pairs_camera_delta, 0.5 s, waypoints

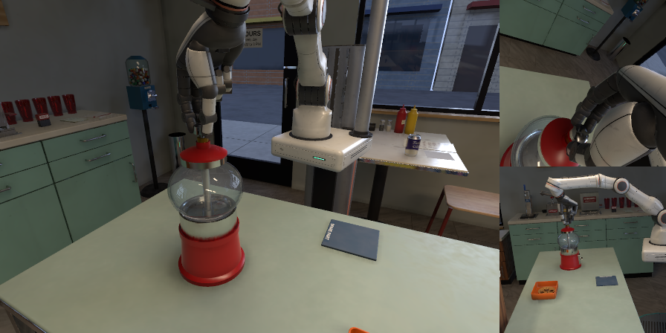R -92 -81 520, 0 93 37, -50 -32 80, 23, tips 22 44 176, 34 89 177, 9 88 177, -14 61 80, -31 59 72. Base. Camera 450, -1 -93 -38

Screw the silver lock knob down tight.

position x=+1 y=+0 z=+1 rotation rx=+0.1 ry=-0.1 rz=-0.4 grip=+16 thumb thumb_x=+0 thumb_y=-8 thumb_z=+0 index index_x=+0 index_y=+7 index_z=+0 middle middle_x=+0 middle_y=+7 middle_z=+0 ring ring_x=+0 ring_y=-1 ring_z=+5 little little_x=+0 little_y=-2 little_z=+5 | base forward=+0 left=+0 turn_left=+0.0
